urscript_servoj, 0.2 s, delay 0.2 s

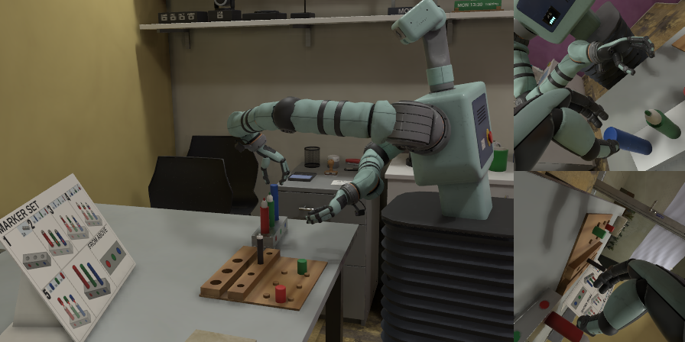R joints 61 25 -87 117 -7 -60 18, 389 129 96, 90 28 -34, -30 95 0, 44, tips 13 11 104, 20 67 105, 6 68 105. L joints 103 27 -97 47 -75 115 19, 540 54 167, 1 -4 -100, 92 39 0, 29, tips 13 -17 105, 20 -59 106, 5 -57 105. Torso joints 195. Base. Camera -231 1541 610, 48 -85 -24, -88 -48 -3
servoj([1.0726, 0.4348, -1.5245, 2.0445, -0.1145, -1.0483, 0.3221]) # right
rq_move(116) # right
set_thumb([0.013, 0.011, 0.104]) # right
set_index([0.020, 0.067, 0.105]) # right
set_middle([0.006, 0.068, 0.105]) # right
servoj([1.7946, 0.4766, -1.6965, 0.8282, -1.3166, 2.0020, 0.3302]) # left
rq_move(165) # left
set_thumb([0.013, -0.017, 0.105]) # left
set_index([0.020, -0.059, 0.106]) # left
set_middle([0.005, -0.057, 0.105]) # left
set_torso([0.195])
set_base([0.000, 0.000, 0.0000])

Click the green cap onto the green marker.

rq_move(115) # right
servoj([1.8356, 0.7645, -1.7211, 1.3010, -1.3638, 1.9638, 0.2882]) # left
rq_move(134) # left
set_thumb([0.013, -0.014, 0.105]) # left
set_index([0.020, -0.065, 0.106]) # left
set_middle([0.005, -0.065, 0.105]) # left
set_base([0.000, 0.000, -0.0001])
